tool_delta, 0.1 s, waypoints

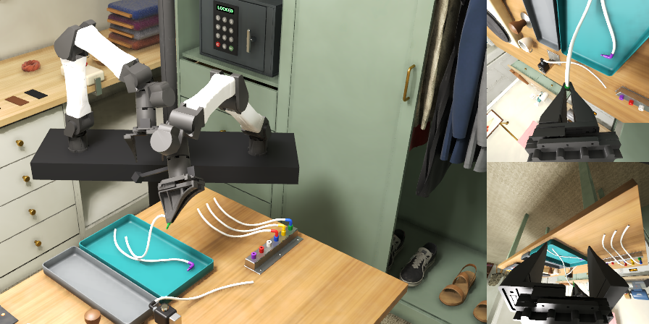R -261 933 1611, 7 86 -51, 100 -3 8, 75. L -162 895 1249, 15 70 -70, 44 58 68, 8. Camera 1056, 1 50 86, 100 -2 0

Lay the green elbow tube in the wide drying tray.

R499500500500500501500 L498510521503499499497
